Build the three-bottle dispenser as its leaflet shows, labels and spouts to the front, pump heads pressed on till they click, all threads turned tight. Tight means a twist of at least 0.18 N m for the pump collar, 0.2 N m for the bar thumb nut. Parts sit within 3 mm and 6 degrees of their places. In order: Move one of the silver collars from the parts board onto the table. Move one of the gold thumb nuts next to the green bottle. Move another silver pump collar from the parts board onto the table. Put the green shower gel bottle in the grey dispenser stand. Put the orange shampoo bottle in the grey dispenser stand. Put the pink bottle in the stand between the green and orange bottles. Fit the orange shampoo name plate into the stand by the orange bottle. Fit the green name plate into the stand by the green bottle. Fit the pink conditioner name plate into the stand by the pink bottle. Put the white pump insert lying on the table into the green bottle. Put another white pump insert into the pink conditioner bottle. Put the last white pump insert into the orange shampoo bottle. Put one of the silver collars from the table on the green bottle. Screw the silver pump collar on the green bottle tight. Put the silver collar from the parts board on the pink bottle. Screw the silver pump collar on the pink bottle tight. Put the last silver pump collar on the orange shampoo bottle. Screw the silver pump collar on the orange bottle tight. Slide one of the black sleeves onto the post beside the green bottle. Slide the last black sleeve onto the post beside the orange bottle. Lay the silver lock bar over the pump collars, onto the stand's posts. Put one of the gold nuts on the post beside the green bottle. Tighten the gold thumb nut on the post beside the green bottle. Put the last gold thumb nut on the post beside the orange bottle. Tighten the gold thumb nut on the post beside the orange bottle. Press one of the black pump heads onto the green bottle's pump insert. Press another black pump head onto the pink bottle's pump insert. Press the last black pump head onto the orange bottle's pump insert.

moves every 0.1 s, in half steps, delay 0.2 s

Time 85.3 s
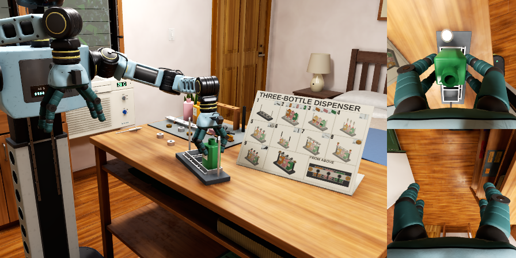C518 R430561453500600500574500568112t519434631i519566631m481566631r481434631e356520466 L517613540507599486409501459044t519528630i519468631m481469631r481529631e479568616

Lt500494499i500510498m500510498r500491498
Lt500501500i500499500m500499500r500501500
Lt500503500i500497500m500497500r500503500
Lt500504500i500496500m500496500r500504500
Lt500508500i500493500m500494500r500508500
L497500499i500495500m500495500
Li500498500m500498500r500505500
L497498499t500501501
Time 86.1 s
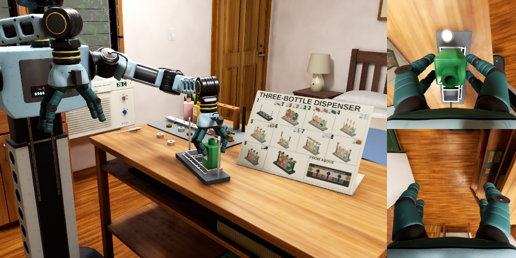C518 R430561453500600500574500568112t519434631i519566631m481566631r481434631e356520466 L517613540507599486409501459057t519535630i519463631m481463631r481535631e479568615

L496484502
L496464505
L496440505
L495420507
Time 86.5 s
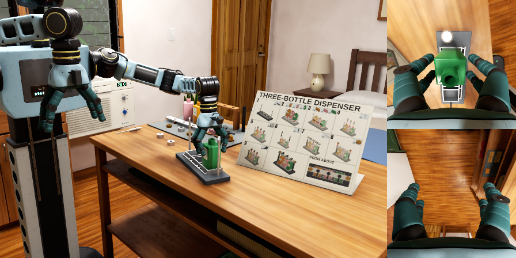C518 R430561453500600500574500568112t519434631i519566631m481566631r481434631e356520466 L517612540507599486409501459060t519538631i519461631m481462631r481538631e479568615

L496400505
L495388503
L495376503500500500500
L496370502e514456470
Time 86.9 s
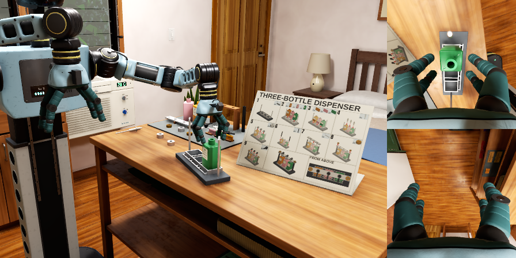C518 R430561453500600500574500568112t519434631i519566631m481566631r481434631e356520466 L517600541507599486409501459060t519538631i519461631m481462631r481538631e479565615

L496366502e514444470
L496366500e514428470
L496382500e510426477
L496406500e507436483
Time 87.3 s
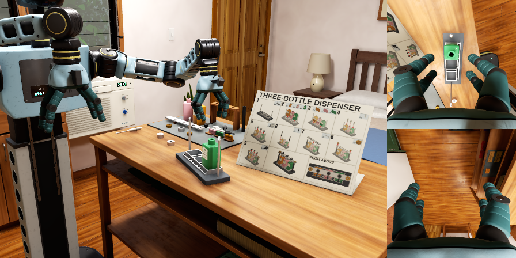C518 R430561453500600500574500568112t519434631i519566631m481566631r481434631e356520466 L517579541508599486409501459060t519538631i519461631m481462631r481538631e482559612

L496438502
L496466502
hold
hold
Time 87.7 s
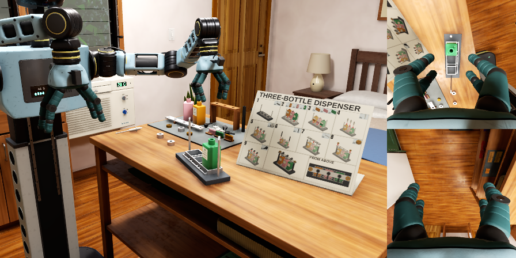C518 R430561453500600500574500568112t519434631i519566631m481566631r481434631e356520466 L516565541507599486409501459060t519538631i519461631m481462631r481538631e483548609

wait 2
L497498499499502498500
L501500493495506494500
L505500484491512487500
L510498472485520476500
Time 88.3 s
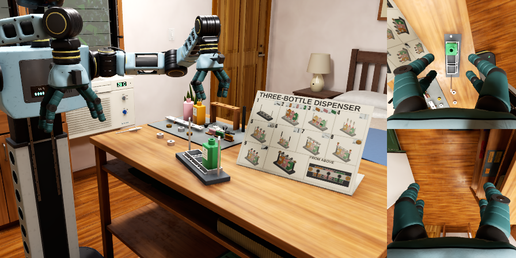C518 R430561453500600500574500568112t519434631i519566631m481566631r481434631e356520466 L516564541507599486409501460060t519538631i519461631m481462631r481538631e483547609

L516494460477530465500
L517486446473542453500
L516474435469554440500
L514464432468560424500
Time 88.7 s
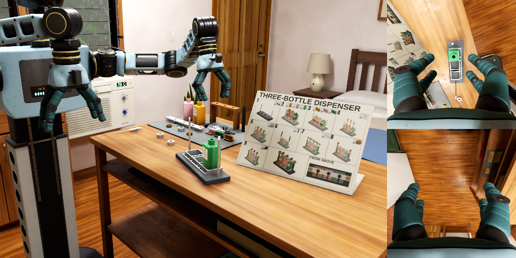C518 R430561453500600500574500568112t519434631i519566631m481566631r481434631e356520466 L519564537516596478406509468060t519538631i519462631m481462631r481538631e483548610

L522466459477550408500
L534480509491524401500
L537490555499504397500
L531476565498502393500
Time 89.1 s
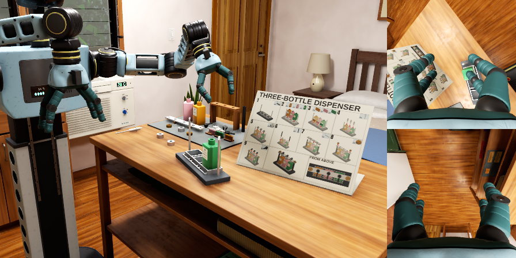C518 R430561453500600500574500568112t519434631i519566631m481566631r481434631e356520466 L523560526540580456409541492060t519538631i519462631m481462631r481538631e482551616

L517442541498518384500
L498400496505546371500
L481364454518568360500
L462356436534580352500
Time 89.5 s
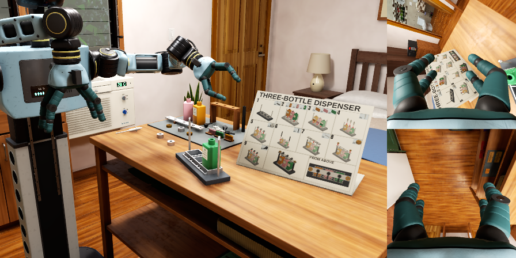C518 R430561453500600500574500568112t519434631i519566631m481566631r481434631e356520466 L530556535576544453447584494060t519538631i519462631m481462631r481538631e476550633

L446374449546580350500
L434412478560576352500
L423462504573572358500
L415512524585570364500
